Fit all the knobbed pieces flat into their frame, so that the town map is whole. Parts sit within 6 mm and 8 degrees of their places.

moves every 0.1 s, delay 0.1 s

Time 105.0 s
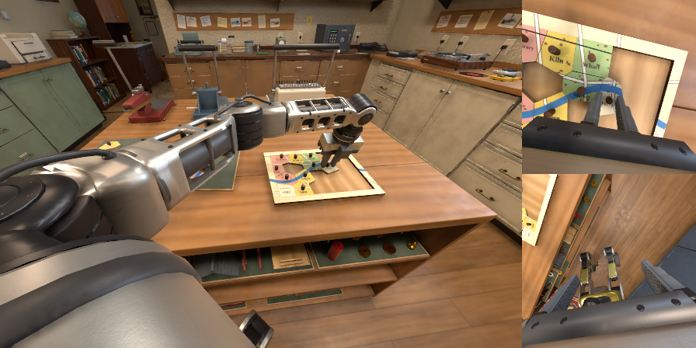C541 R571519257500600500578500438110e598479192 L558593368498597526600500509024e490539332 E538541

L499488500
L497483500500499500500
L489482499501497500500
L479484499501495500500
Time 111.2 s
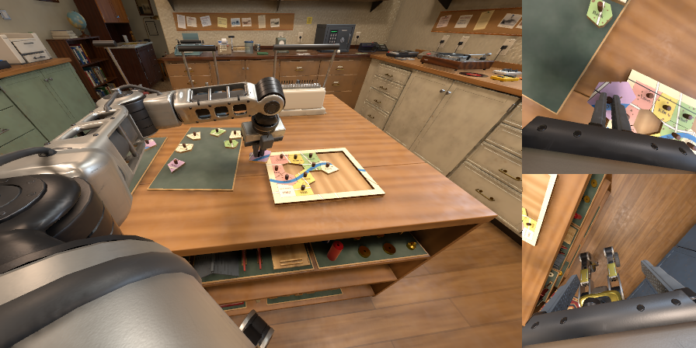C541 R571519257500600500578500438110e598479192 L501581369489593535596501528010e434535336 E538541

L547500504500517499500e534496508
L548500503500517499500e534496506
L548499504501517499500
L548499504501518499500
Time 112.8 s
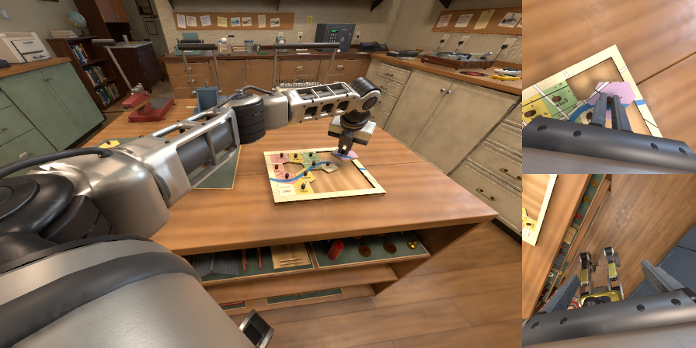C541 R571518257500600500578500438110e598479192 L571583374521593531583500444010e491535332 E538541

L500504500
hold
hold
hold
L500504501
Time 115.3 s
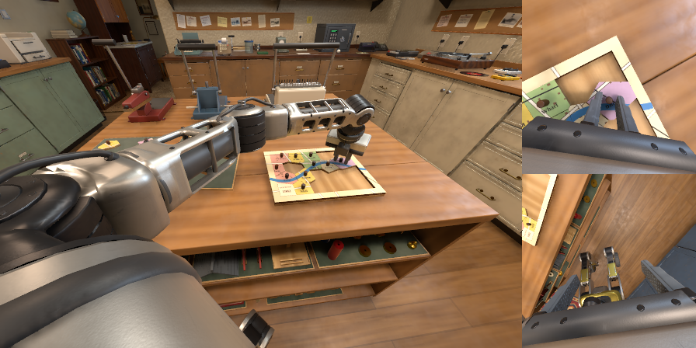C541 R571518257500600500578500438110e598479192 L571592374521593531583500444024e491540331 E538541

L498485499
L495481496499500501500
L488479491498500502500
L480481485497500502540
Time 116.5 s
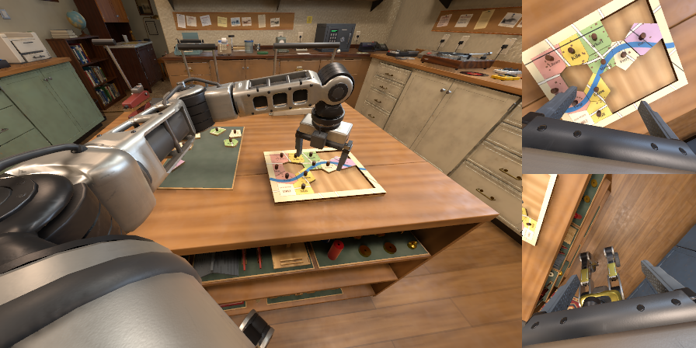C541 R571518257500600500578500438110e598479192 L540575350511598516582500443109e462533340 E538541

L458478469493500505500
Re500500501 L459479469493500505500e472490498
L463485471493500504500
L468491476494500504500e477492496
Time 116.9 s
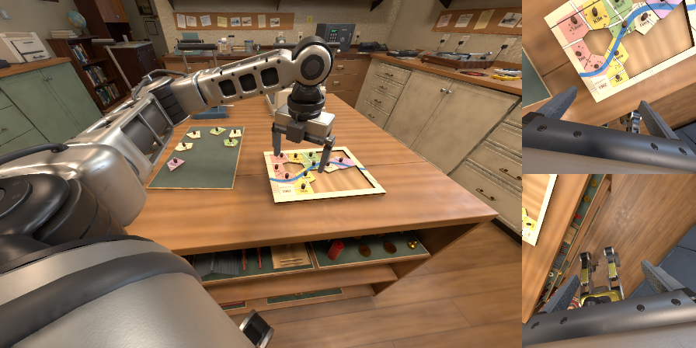C541 R571518257500600500578500438110e598479192 L521565336504600507582500443109e449529340 E538541

L476496482496500503500e480490496
L484499487497500502500e487494497
L491500492e494497498
L495501496e497500499
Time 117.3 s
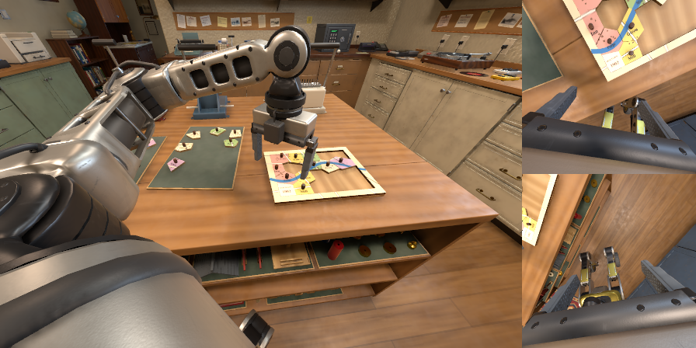C541 R571518257500600500578500438110e598479192 L510563328501600501582500443109e441527338 E538541

L498500498499500501500
hold
hold
hold
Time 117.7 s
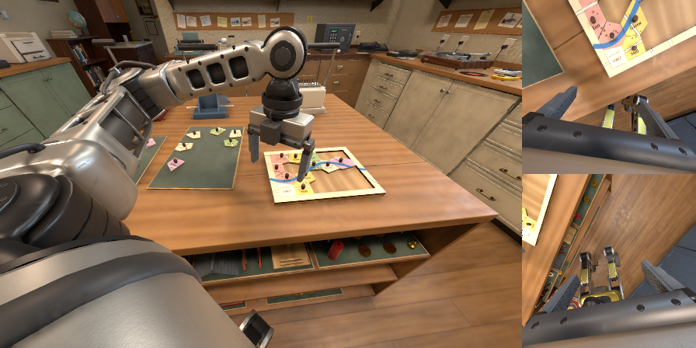C541 R571518257500600500578500438110e598479192 L509563327499600500582500443109e440526338 E538541

B500500495
B500500485
B500500474
L501500500 B500500464
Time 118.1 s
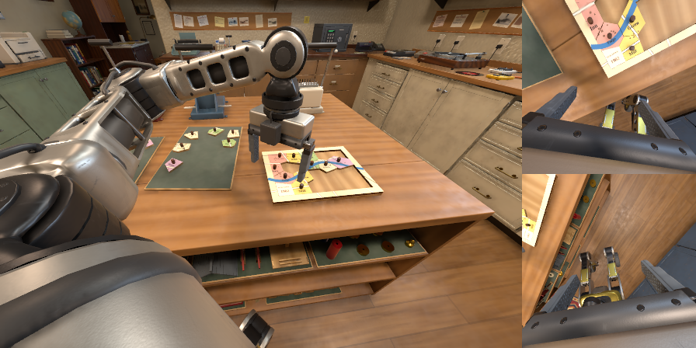C541 R571518257500600500578500438110e598479192 L509563327499600500582500443109e440526338 E538541

B500500455
R500500499 B500500446
B500500439
L501500500 B500500433
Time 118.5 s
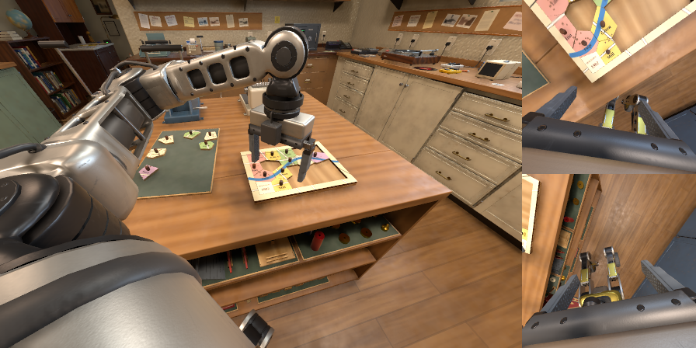C541 R571518257500600500578500438110e598479192 L509563327499600500582500443109e440526338 E538541

B500500429
R501500500 B501500425
B501500423
B500500422
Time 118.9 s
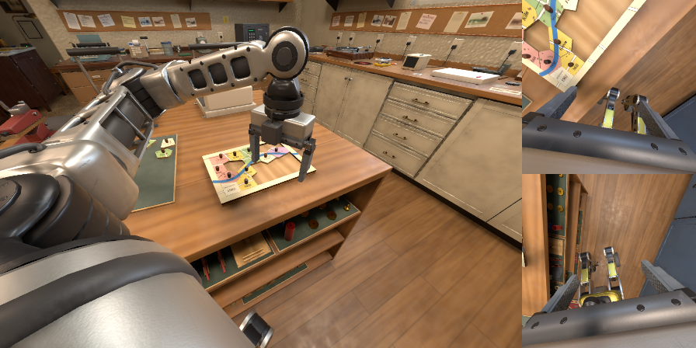C541 R571518257500600500578500438110e598479192 L509563327499600500582500443109e441527338 E538541

B500500423
B500500425
L500500500 B500500429
B500500435
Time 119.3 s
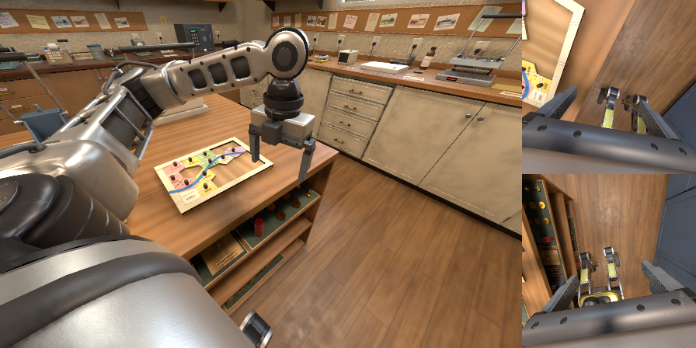C541 R571518257500600500578500438110e598479192 L509563327499600500582500443109e441527338 E538541

B500500442
B500500449
B500500457
L499500500 B500500467
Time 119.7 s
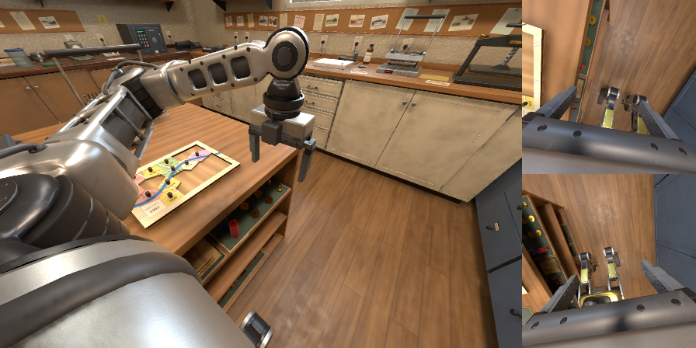C541 R571518257500600500578500438110e598479192 L509563327499600500582500443109e441526338 E538541

B500500477
R499500501 B500500487
L499500500 B497500498
B485500508
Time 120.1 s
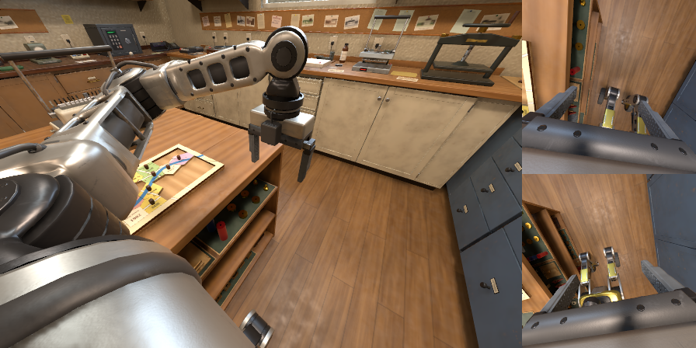C541 R571518257500600500578500438110e598479192 L509563327499600500582500443109e440527338 E538541

B469500516
B458499521
B456499522
B463499519
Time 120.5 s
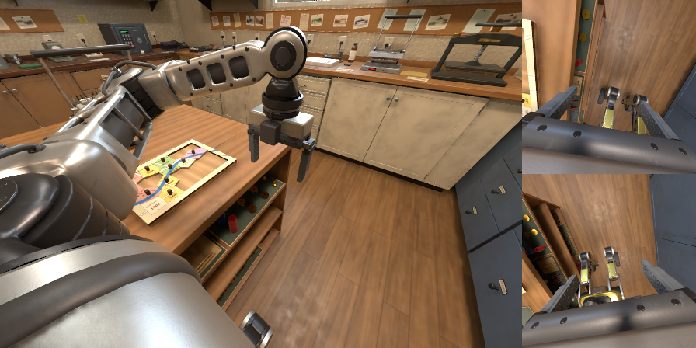C541 R571518257500600500578500438110e598479192 L509563327499600500582500443109e440527338 E538541

B477500512
hold
hold
hold
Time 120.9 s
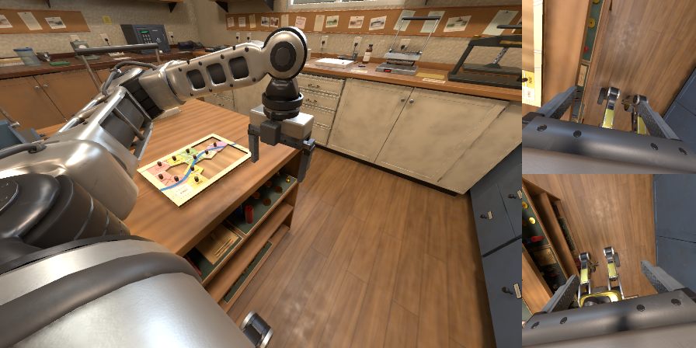C541 R571518257500600500578500438110e598479193 L509563327500600500582500443109e440527338 E538541

hold
hold
hold
E502500
E517497
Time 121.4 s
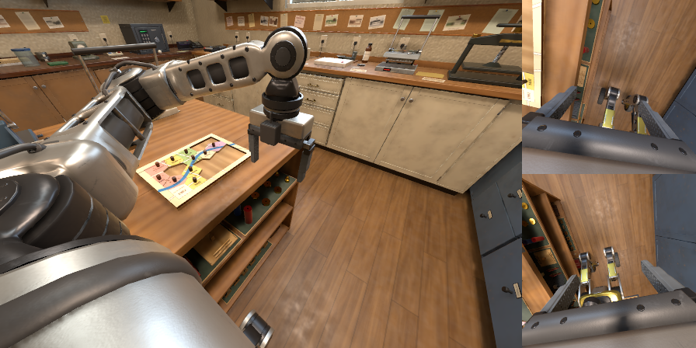C541 R571518257500600500578500438110e598479192 L509563327499600500582500443109e440527338 E538541

E546492
E578486
E600482
E604481
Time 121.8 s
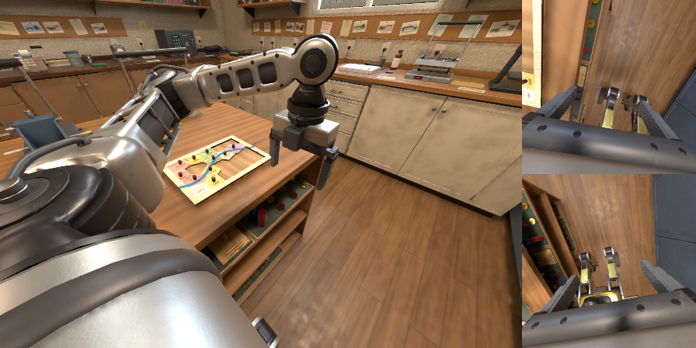C540 R575519245500600500567500426110e591480177 L524564324499600500572500431109e458527346 E548539

E588484
E556489
hold
hold
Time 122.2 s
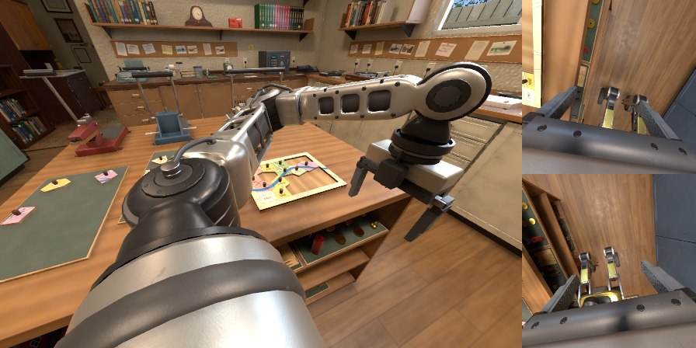C536 R575520214500600500534500406110e564481145 L559565306499600500540500408109e507529352 E570535

hold
hold
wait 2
L498500501500499500460
L494501504500498500460
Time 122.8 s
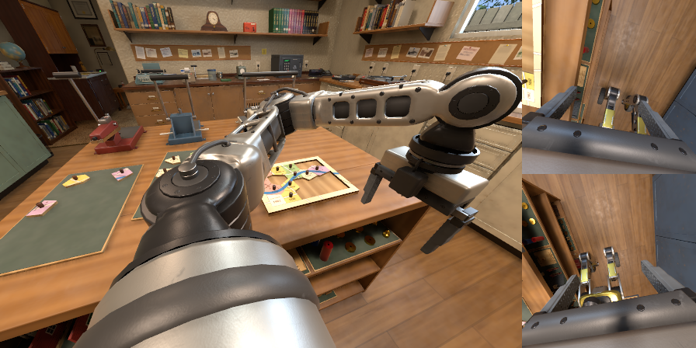C535 R575520212500600500530500405110e561482143 L562565304499600500537500407109e511529351 E572535

L485503509500495500460
L476504513500491500460
L466506519500487500463
L459507523500484500500
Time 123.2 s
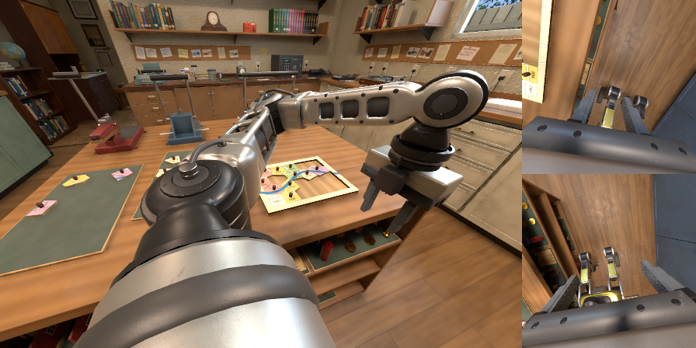C535 R575520212500600500530500405110e561482143 L556566308499600500544500410032e503530354 E572535

L455507526500483500500
L453508526500483500500
L452508526500483501500
L452508527500482501500
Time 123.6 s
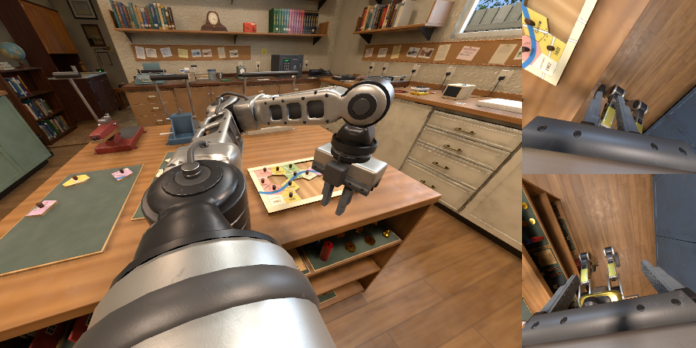C535 R575520212500600500530500405110e561482143 L536570319500600500565500424024e476532356 E572535

L452508527500482500500
L452508527500482500500e435504468
L453508527500482501500e442505464
L453508527500482501500e449504460
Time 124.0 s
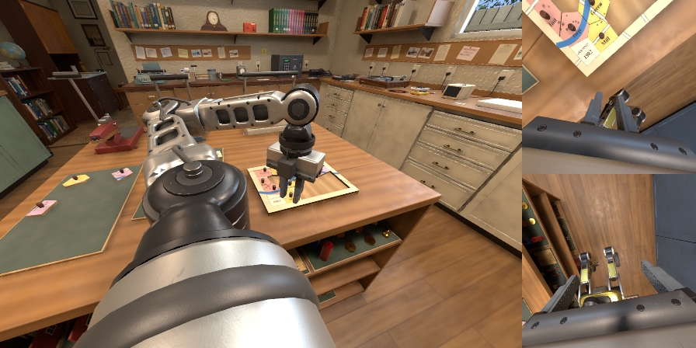C535 R575520212500600500530500405110e561482143 L515573331500600499584499445024e445533345 E572535

L452508527501482500500e455499455
L452508527501482500500e462492454
L452507527500483501500
L452507527500483501500
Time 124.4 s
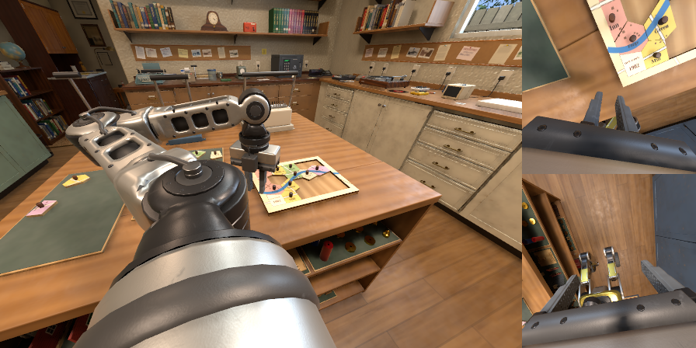C535 R575520212500600500530500405110e561482143 L494577343501600499595499470024e425532325 E572535

L453508527501482500500
L453508527501482500500e487504473
L452508527500482501500e491504479
L453508527500482501500e495512485
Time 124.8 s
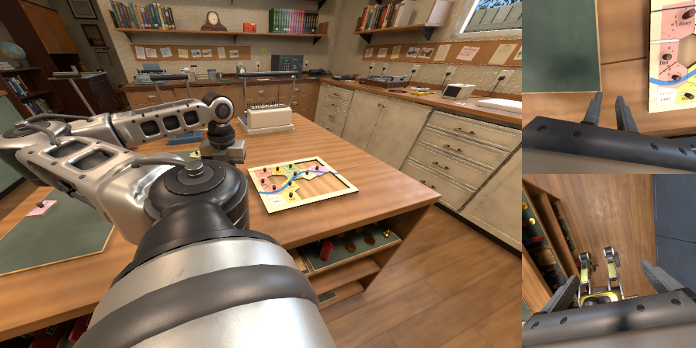C535 R575521212500600500530500405110e561482143 L473581355501600500600499497024e416533310 E572535

L456507526501484500500e500541493
L458506524501484500500e507555501
L457507524500483500500e506533502
L455504525500483501500e500494503
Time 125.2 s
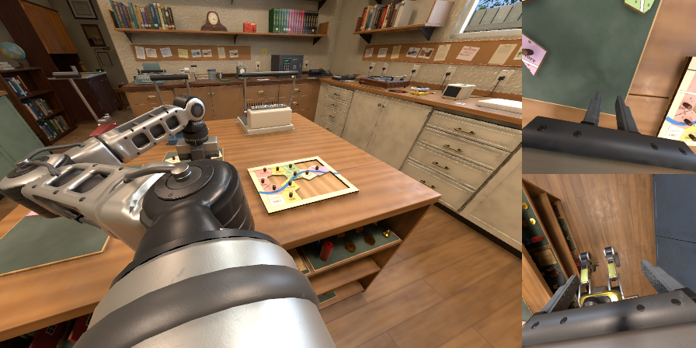C535 R575520212500600500530500405110e561482143 L453584366501600500597499523024e416547306 E572535

L454501527500483501500e498479505
L453499528501482501500
L454499528501482501500
L454499528501483500500
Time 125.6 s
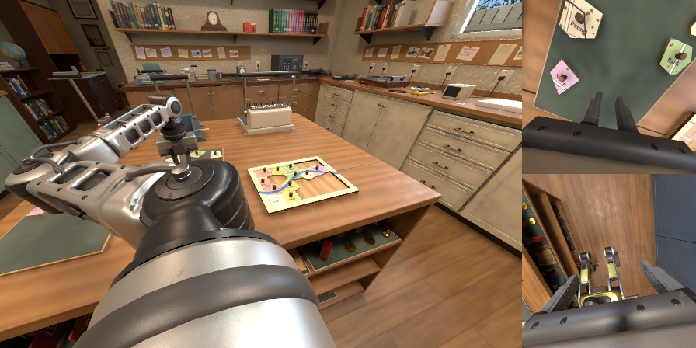C535 R575520212500600500530500405110e561482143 L432585378501600499588500548024e416543309 E572535

L458500526501484500500
L463502523501486501500
L471503519501489501500
L480505514501492501500
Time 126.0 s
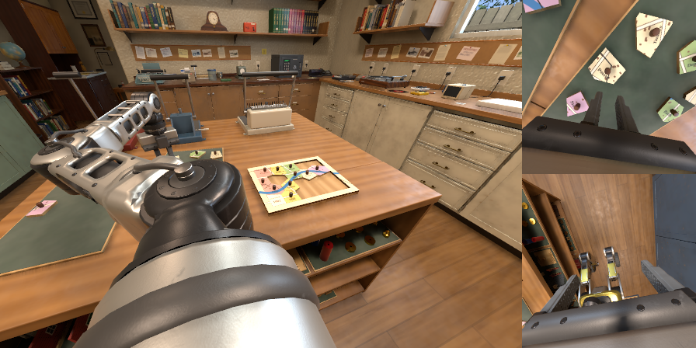C535 R575520212500600500530500405110e561482143 L413586388501600499573500568024e420540317 E572535

L489505510500495501500
L495504506500497500500
L498503503
L499502501
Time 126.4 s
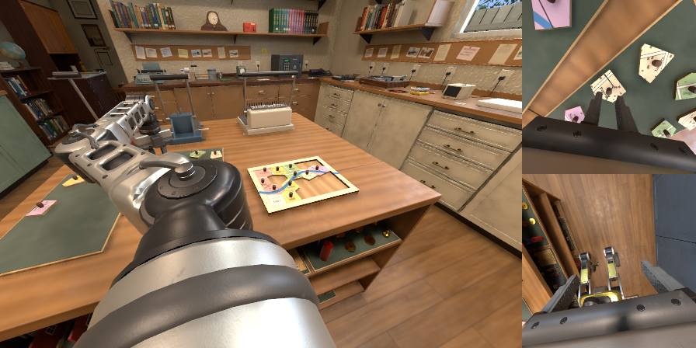C535 R575520212500600500530500405110e561482143 L407588392500600499567500574024e423539323 E572535

hold
hold
hold
L500506500
L500511501500500501500
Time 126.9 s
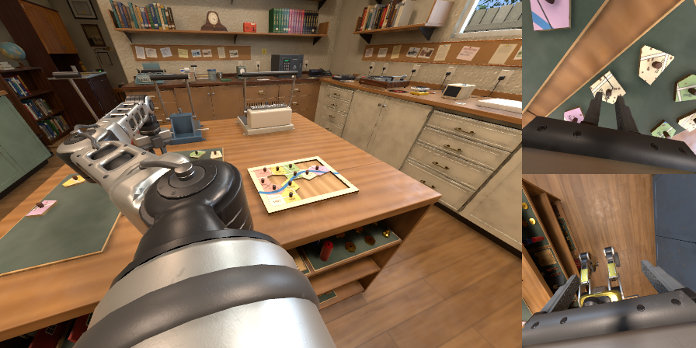C535 R575520212500600500530500405110e561482143 L406588393500600500567500574024e423539323 E572535

L500513501
L500513500
L499510499
L500506500
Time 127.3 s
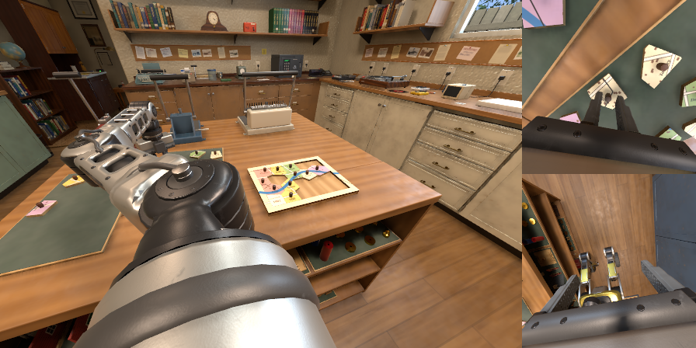C535 R575520212500600500530500405110e561482143 L406594393500600500567501574024e424542323 E572535

hold
L500501500
L500500500500501500476
hold
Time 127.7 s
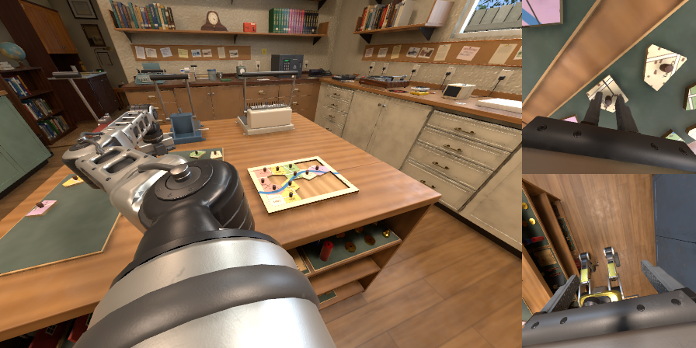C535 R575520212500600500530500405110e561482143 L406595393500600500567500574024e424543323 E572535

hold
hold
hold
L500496500
L500492500
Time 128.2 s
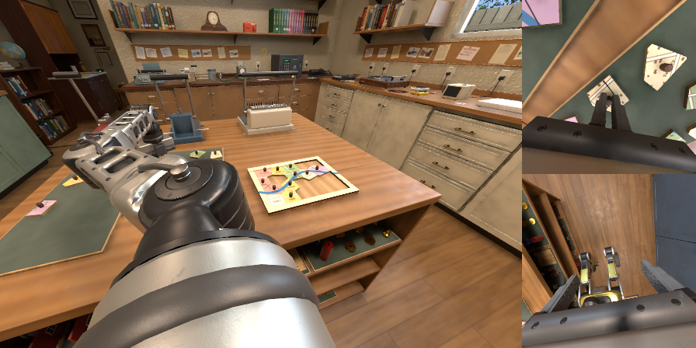C535 R575520212500600500530500405110e561482143 L406595393500600500567500574010e424543323 E572535

L503486500
L507482501
L516481501500499500500
L527483502
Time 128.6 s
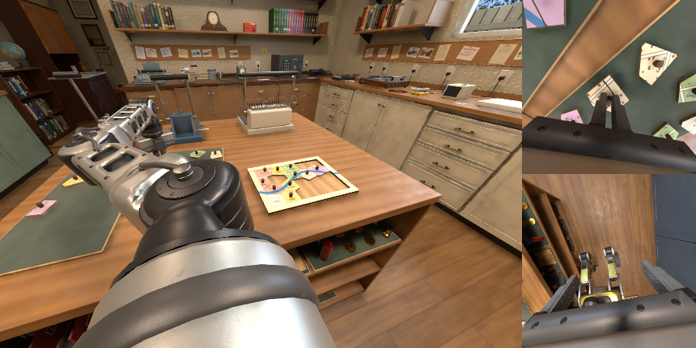C535 R575520212500600500530500405110e561482143 L408590393499600500567500574010e423540322 E572535

L537486503500498500500
L546490505
L551495505500499500500
L553499505500498500500
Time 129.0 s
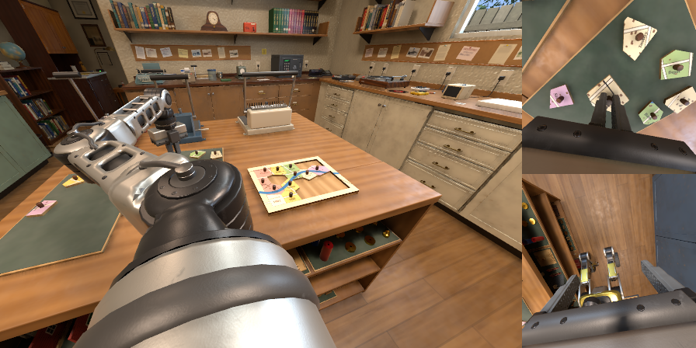C535 R575520212500600500530500405110e561482143 L423583394499600500566500575010e423539323 E572535

L553500504500498499500
L553500505500498499500e512504516
L553501505e514506516
L553500505500498500500
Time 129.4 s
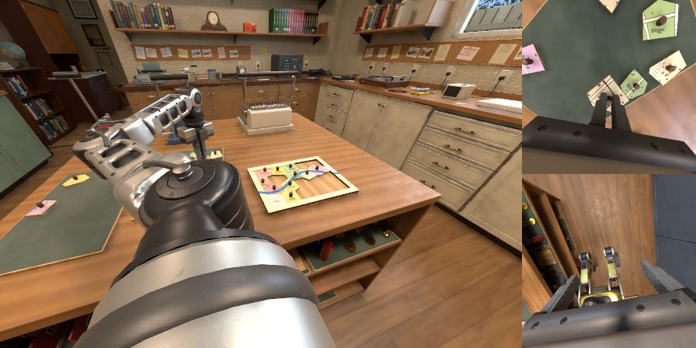C535 R575520212500600500530500405110e561482143 L447583396499600500563500577010e427540328 E572535

L553500505
L553500505500498499500
L553500504500498499500
L553500504500498500500
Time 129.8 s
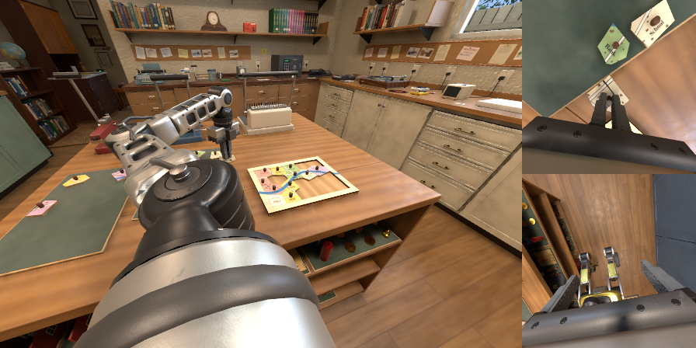C535 R575520212500600500530500405110e561482143 L470583398499600500561500579010e435540336 E572535

L553500505
L553500505500499499500e531495521
L552500505500498499500e534496520
L553499505500498500500
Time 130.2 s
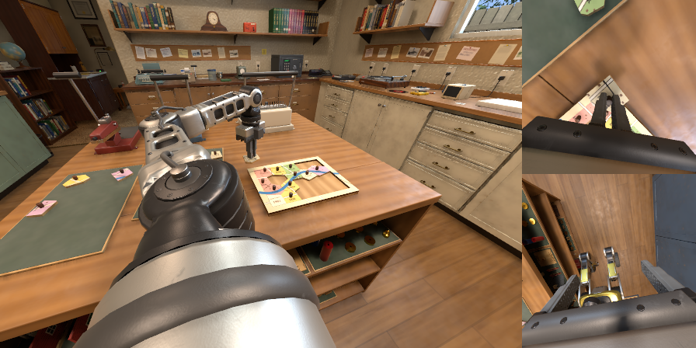C535 R575520212500600500530500405110e561482143 L494583400499600500559500580010e447537346 E572535

L553500505500498500500
L553500504500498500500
L553500504
L552500505501499500500
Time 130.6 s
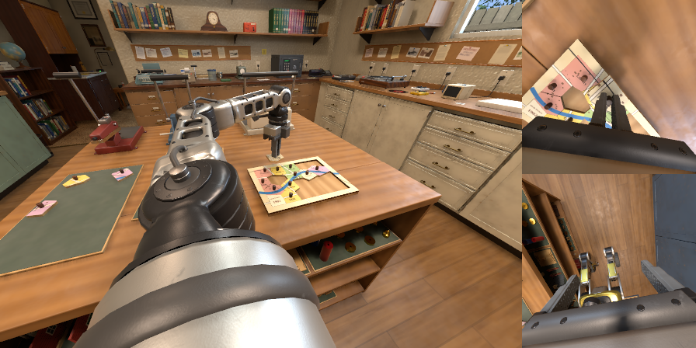C535 R575520212500600500530500405110e561482143 L518583402499600500557501582010e465534353 E572535

L547502504501498500500
L540504504500498499500
L530505503
L521506502
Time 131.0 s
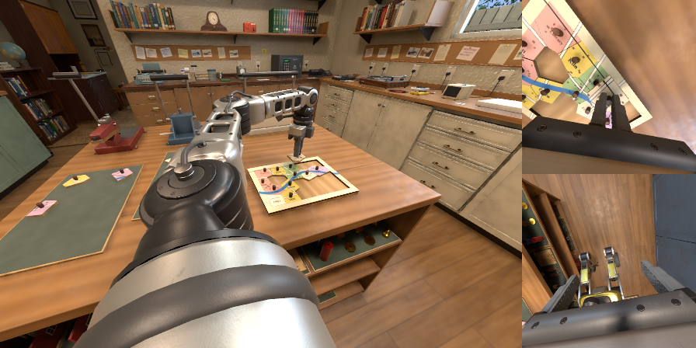C535 R575520212500600500530500405110e561482143 L539584404499600500555501584010e485531356 E572535

L512506501
L506505501
L502504501
L501503500
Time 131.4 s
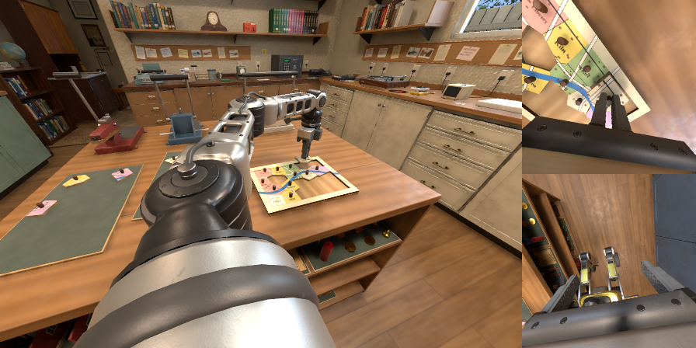C535 R575520212500600500530500405110e561482143 L545587404500600500554500584010e492532356 E572535

L500502500
hold
hold
L499504499500499500500
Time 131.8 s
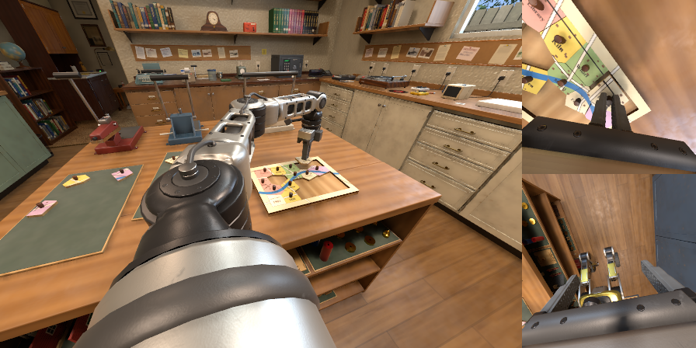C535 R575520212500600500530500405110e561482143 L545588404500600500555500584010e492532356 E572535

L499508499
L499510500
L500510500
L500509500501500501500
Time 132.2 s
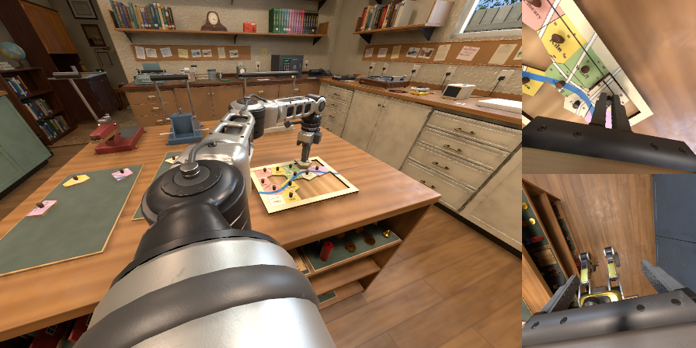C535 R575520212500600500530500405110e561482143 L545591404500600500554500584010e492533356 E572535

L500508500
L500506500500500500500
L499504500
L499502500
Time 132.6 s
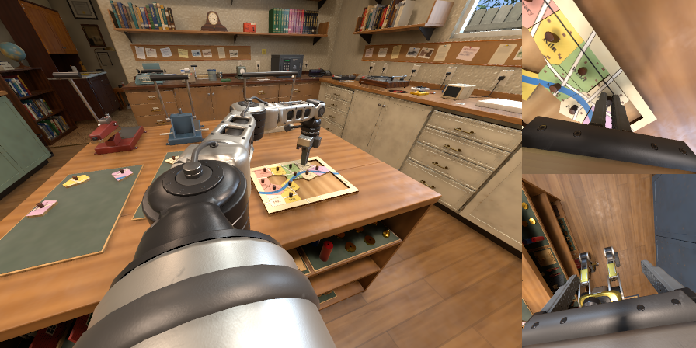C535 R575520212500600500530500405110e561482143 L545594404499600500554500584010e492534356 E572535

L500502500
hold
hold
L500500500
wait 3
L500500500500500500514
